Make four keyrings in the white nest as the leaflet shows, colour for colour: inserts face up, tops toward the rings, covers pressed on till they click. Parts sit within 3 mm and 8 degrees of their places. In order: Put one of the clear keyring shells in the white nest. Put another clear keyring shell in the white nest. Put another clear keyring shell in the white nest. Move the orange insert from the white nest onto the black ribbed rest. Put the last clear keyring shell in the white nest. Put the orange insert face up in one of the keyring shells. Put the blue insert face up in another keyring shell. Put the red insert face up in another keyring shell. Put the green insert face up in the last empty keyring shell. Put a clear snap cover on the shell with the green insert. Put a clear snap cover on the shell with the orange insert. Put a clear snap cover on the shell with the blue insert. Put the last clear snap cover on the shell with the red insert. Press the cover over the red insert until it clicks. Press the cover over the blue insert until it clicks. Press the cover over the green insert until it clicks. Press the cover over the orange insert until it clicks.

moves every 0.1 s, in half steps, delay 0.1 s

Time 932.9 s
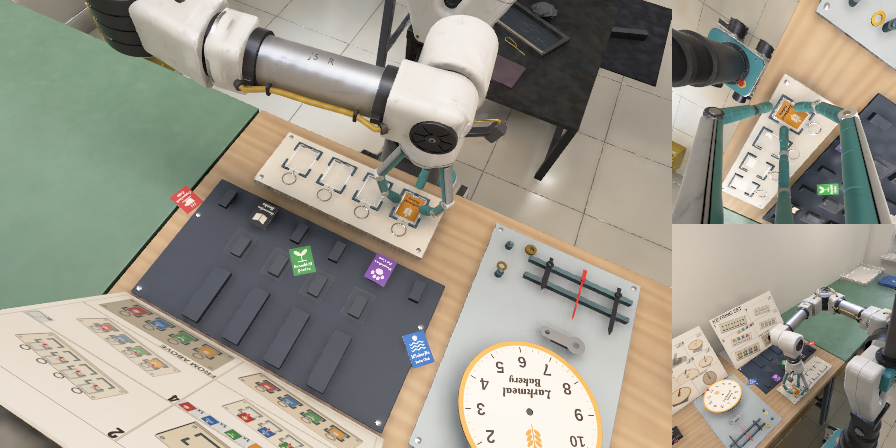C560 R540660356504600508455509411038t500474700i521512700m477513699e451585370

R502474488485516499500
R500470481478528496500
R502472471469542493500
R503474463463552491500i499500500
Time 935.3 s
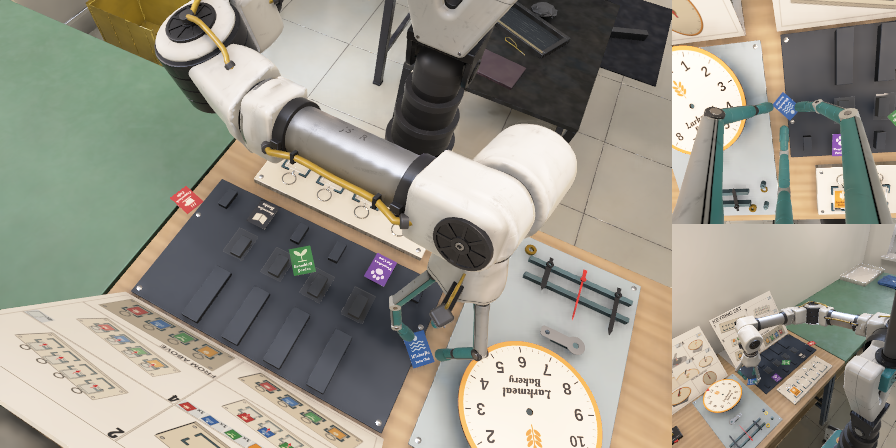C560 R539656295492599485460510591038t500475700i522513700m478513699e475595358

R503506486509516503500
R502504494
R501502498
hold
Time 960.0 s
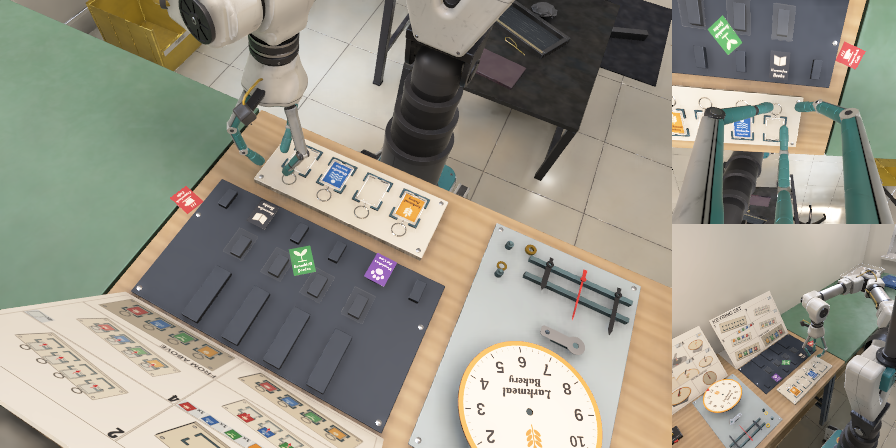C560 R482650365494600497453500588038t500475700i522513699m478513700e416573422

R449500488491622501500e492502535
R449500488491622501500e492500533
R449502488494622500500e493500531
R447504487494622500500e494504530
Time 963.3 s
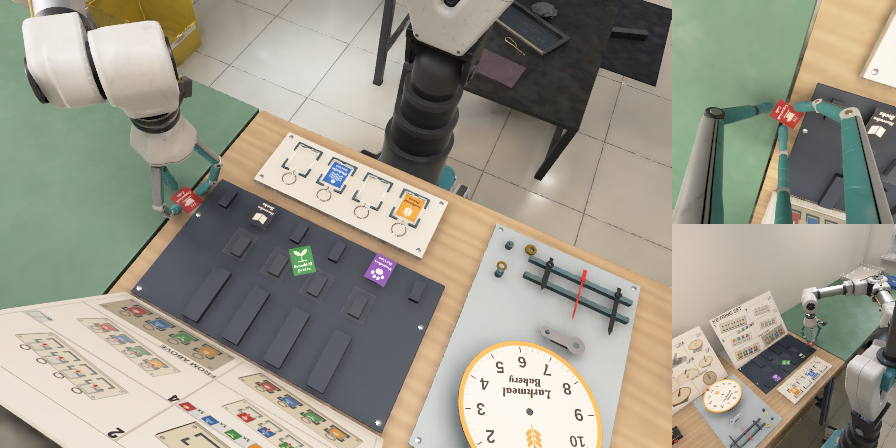C560 R445664357491599507574512434037t500475700i522511698m478511699e414580431

hold
Ri501503502m500504502
hold
Ri501504502m499505502
hold
Ri501505503m499506502
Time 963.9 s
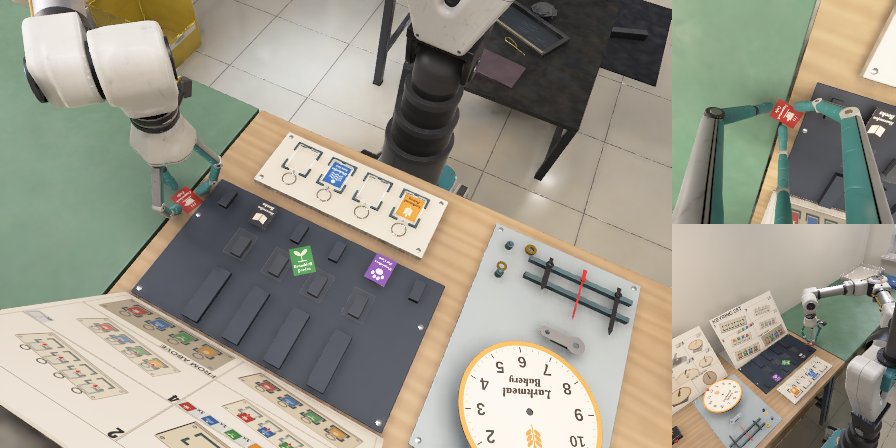C560 R445664357491599507574511434037t500475700i522511698m478511699e414580431

hold
Rt500504500i497501502m503501502
R501518503i497500501m503500501
Rt500502499i499501500m501501500
Rt500504498i493498499m506499499
Rt500504499
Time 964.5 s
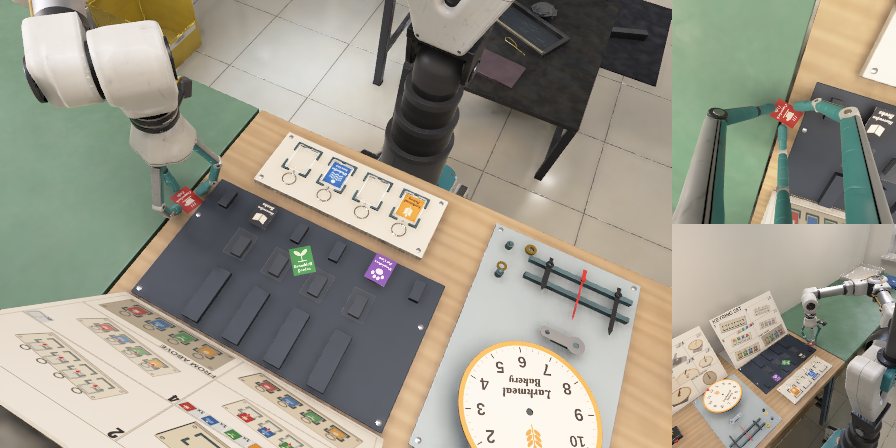C560 R445664357491599507574511434034t500478699i522510698m478510698e414580431

Rm507499500
hold
hold
hold
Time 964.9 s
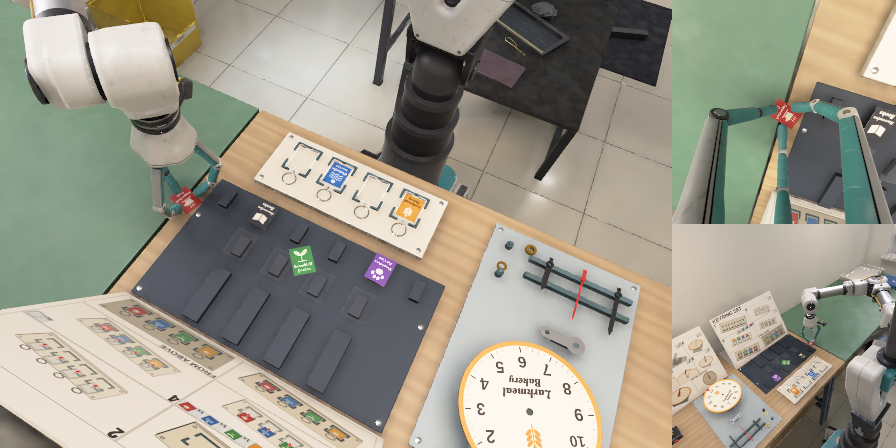C560 R445665356491599507574511434027t500482698i519508697m480509697e414580431

R498514506
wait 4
R498510506
R500506506
R500502506
R501496504
R501494504
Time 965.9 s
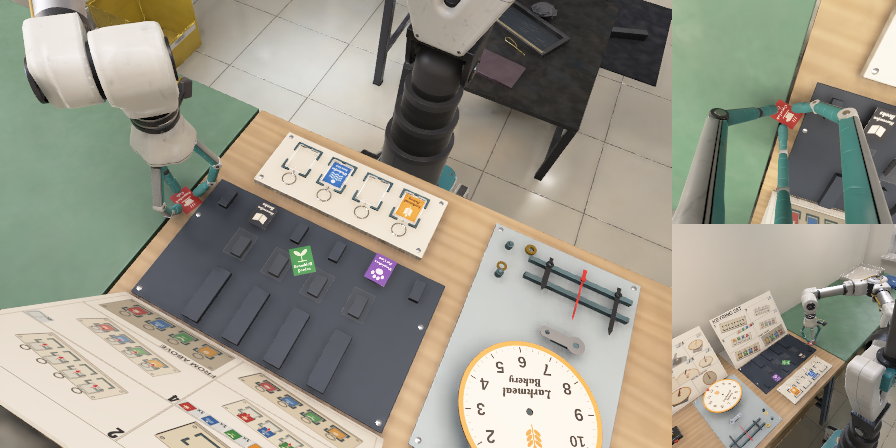C560 R445664357491599507574512434028t500482698i518510698m480510698e414580431

R501492503
R502486501t500497501i499501501m501501501
R504480499
R504476499t500497501i499501501
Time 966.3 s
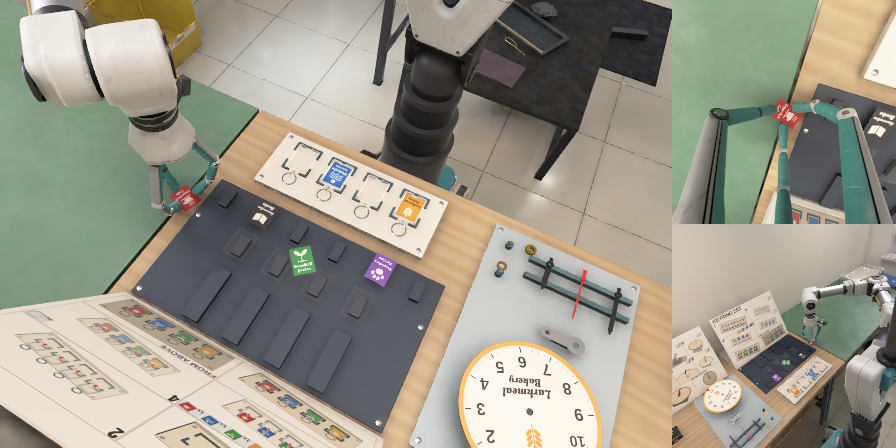C560 R445663357491599508574512434030t500480699i519510699m481511700e414579431

R504474501m502501500
R504474501m502500500
R504476501m501500500
R504482499m501499500
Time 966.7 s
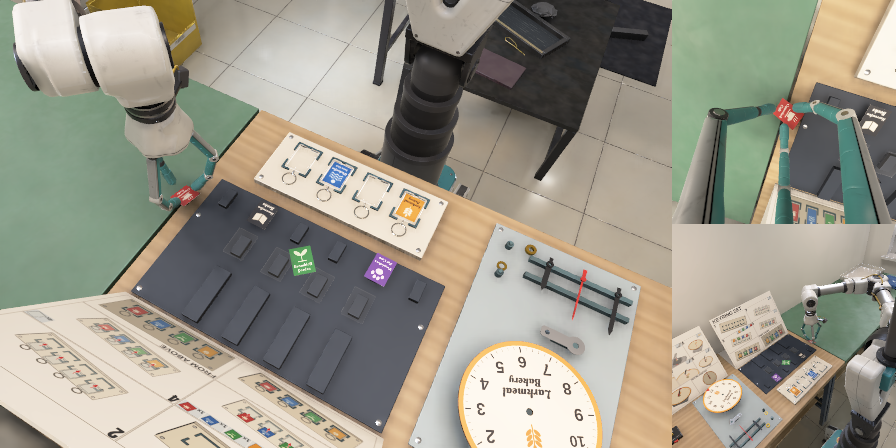C560 R445659357491599508574512434031t500479700i519511700m481511700e414578431

R503488499
R503492499i498500499
hold
hold
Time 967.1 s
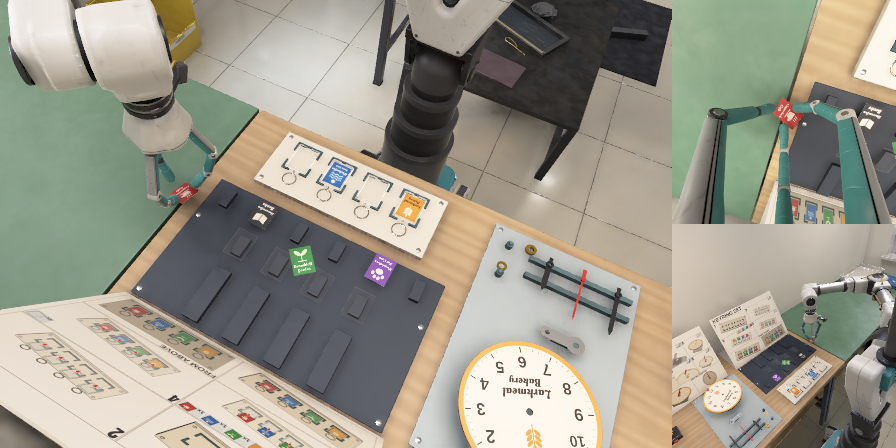C560 R445658357491599508574512434031t500479700i519511700m481511700e414577431

hold
R506494502500492500500m502500499
R509492505500482500500i498499500e500492506
R514490507501466498500
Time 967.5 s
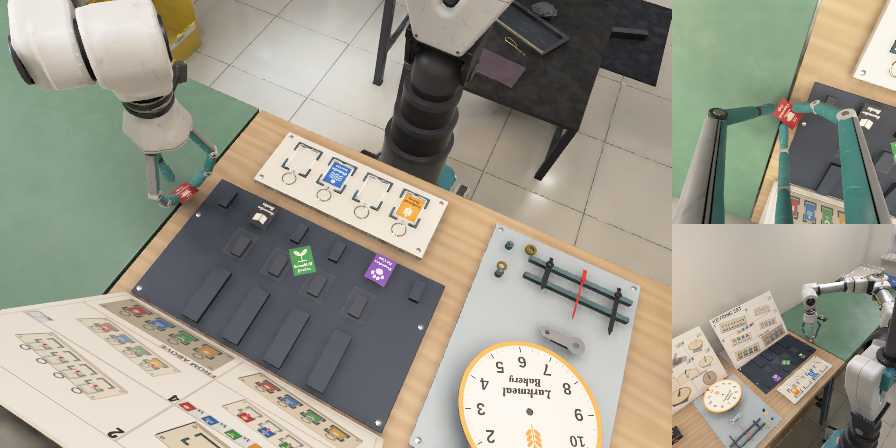C560 R445657357491599508577512437031t500479700i519511700m481511700e414577431

R520488509501450496500i497499499
R526490511501432496500
R529488513503416497500m503499499
R535488515503402497500
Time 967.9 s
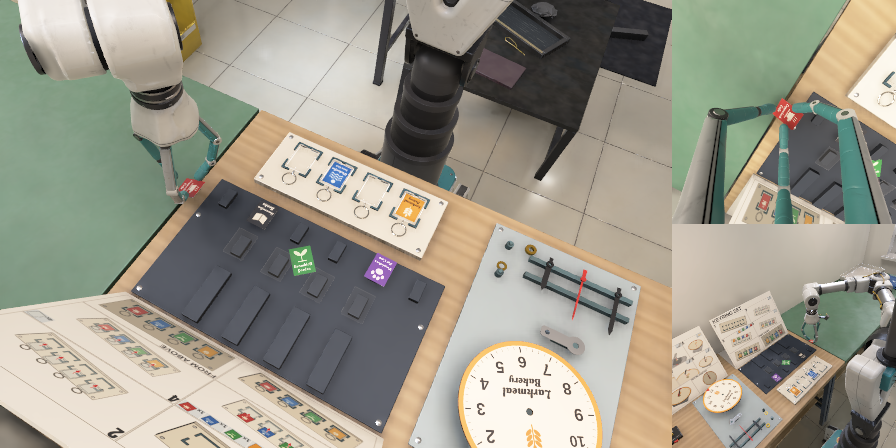C560 R449656358490599505594511467030t500479700i519510699m481511700e414576433

R539488516505392498500e498492510
R541490517505388498500
R540490519507386498500i497500500
R540492519508386496500
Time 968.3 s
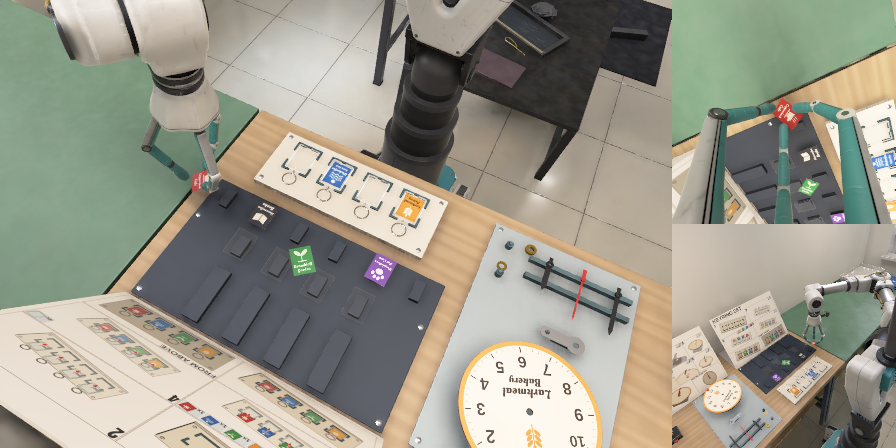C560 R455654361489599502595510528030t500479700i519510699m481510699e414575434

R541492517508386496500m504499500
R541494517510386497500e498496506
R541494517509384499500i496500499m504500499
R541492517509384499500m504500499
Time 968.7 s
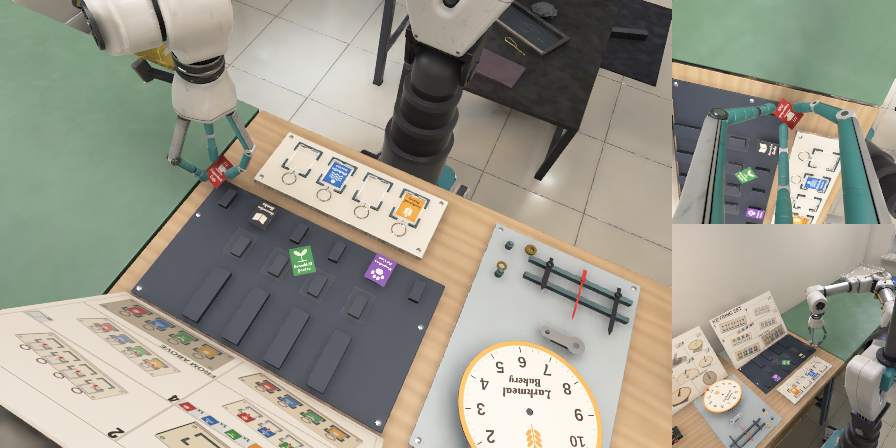C560 R461653364491600500558506581030t500479700i519511700m481510700e414574434

R541492517509386499500
R541494517509386499500
R541496517509386499500e501498498
R541496517510384497500i495499499m505500499e501496498
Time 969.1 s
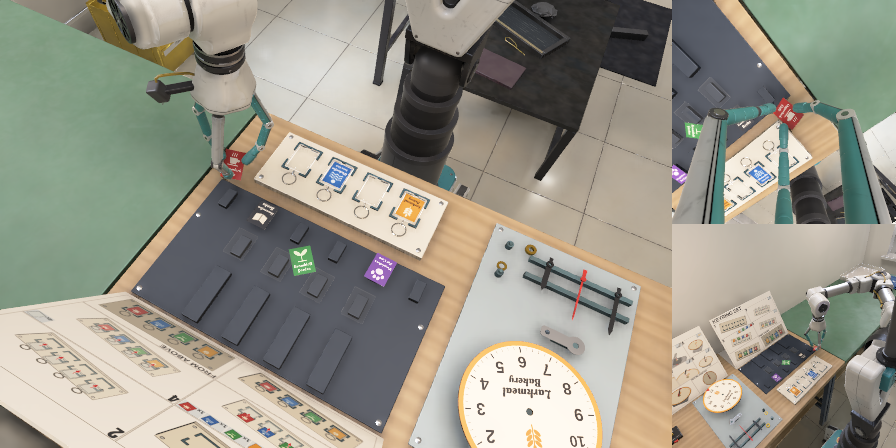C560 R467653366492600499496501600031t500479700i519511700m481511700e414574432

R539496516510386497500e501496496
R539496516510386497500i495499498e503500492
R539498516510386495500e503502491
R539496516510386495500
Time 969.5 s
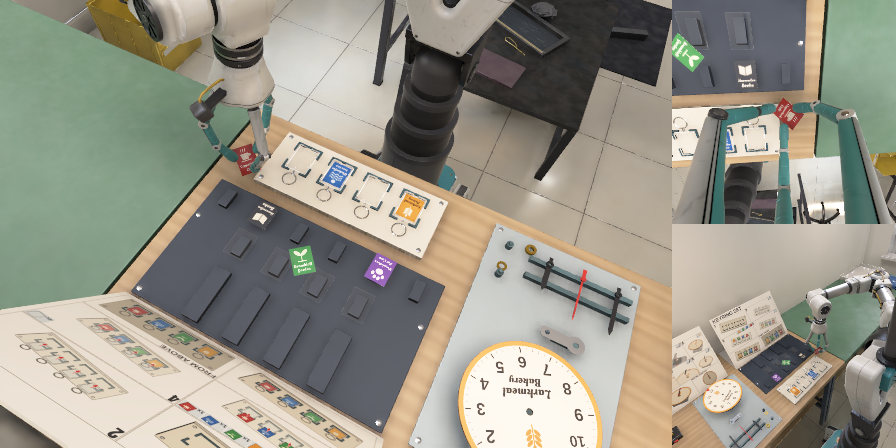C560 R473652369494600500436496577031t500479700i519511699m481511700e415573430

R541498517511384493500
R539498516511384493500i494498499
R540500514509386493500m505499498
R540500514510386491500e500506487
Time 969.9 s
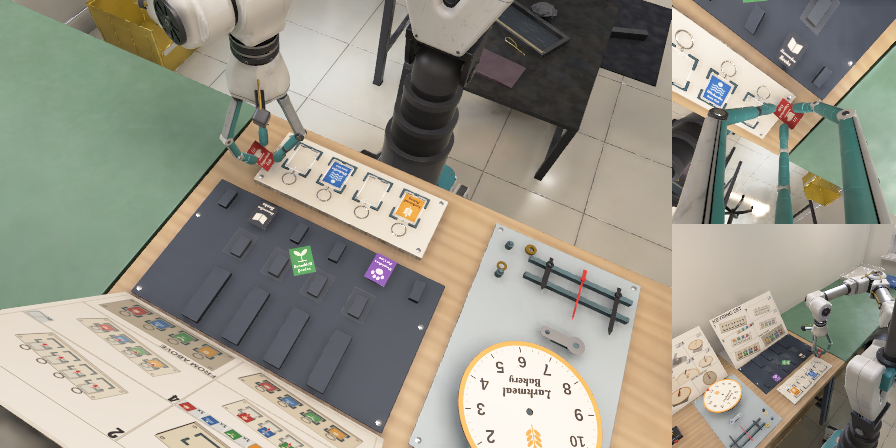C560 R480652372497600503402496521030t500479700i519510700m481511700e415574427

R540502514509386488500m506499498e502504488
R539504516509386488500
R538506514507388486500
R538506514507392486500
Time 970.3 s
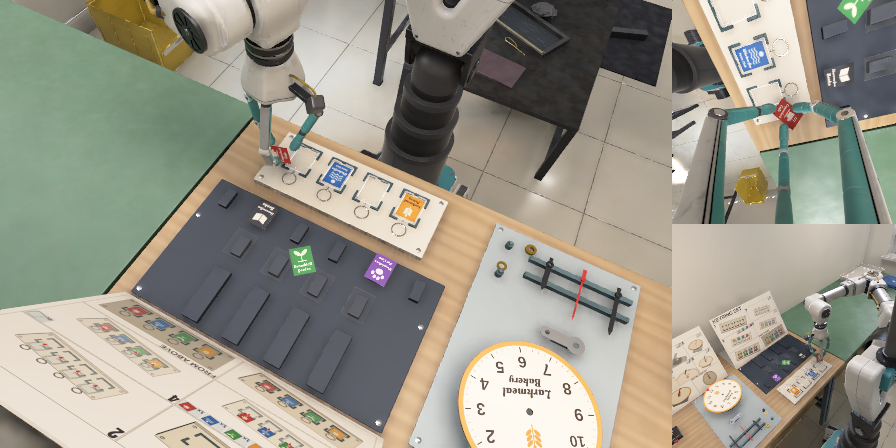C560 R486653374500600506410503457030t500479700i519510700m481511699e416575423

R534508512507398486500
R530510511505412485500e504514489
R526512509505426487500i493500498m507499499
R521514507504444489500
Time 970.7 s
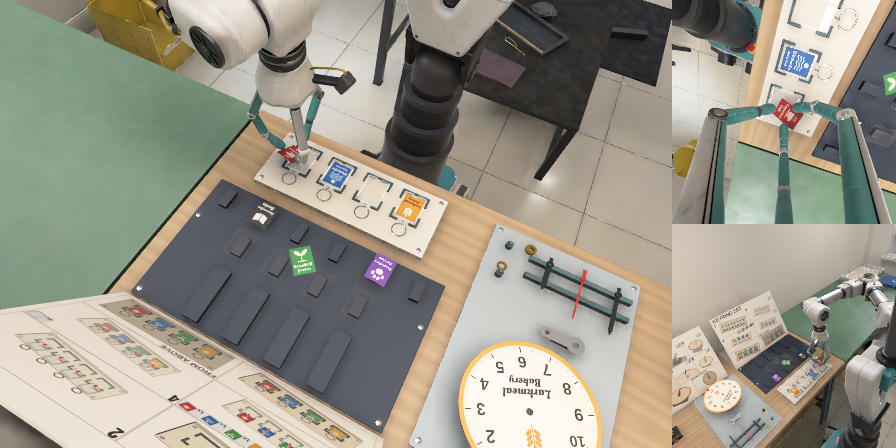C560 R491655376504599511445512418030t500479700i519510700m481511699e417578420

R515516505503460492500
R509514503501476496500m507498498
R506508502m508498498
hold
